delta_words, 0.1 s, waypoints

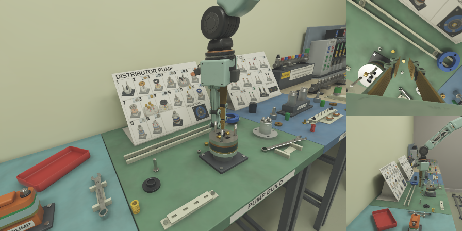R 143 284 560, 0 100 0, 58 0 82, 33. Base. Camera 344, -3 37 93, 100 9 0

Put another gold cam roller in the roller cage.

R left 4 down 23 near 1 ccw 11 B500500500
